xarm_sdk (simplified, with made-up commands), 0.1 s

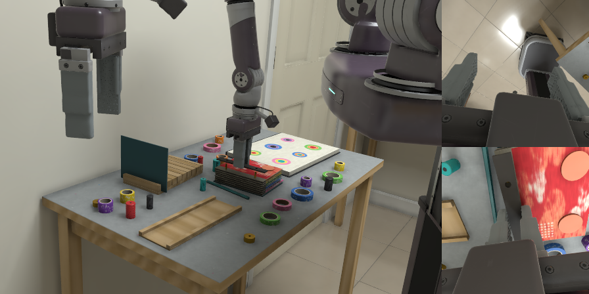R 299 -316 76, 0 0 -100, -47 -88 0, 17. L 466 339 361, 0 0 -100, 0 -100 0, 94. Base. Camera 284 873 515, 6 -95 -32, -99 -8 6
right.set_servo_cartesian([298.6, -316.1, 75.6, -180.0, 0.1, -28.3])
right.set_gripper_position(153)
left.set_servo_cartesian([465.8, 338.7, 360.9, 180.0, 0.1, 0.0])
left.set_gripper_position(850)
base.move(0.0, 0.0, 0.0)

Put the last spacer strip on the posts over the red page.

right.set_servo_cartesian([299.5, -316.2, 73.9, -180.0, 0.1, -28.3])
right.set_gripper_position(65)
left.set_servo_cartesian([465.7, 338.5, 361.0, 180.0, 0.1, 0.0])
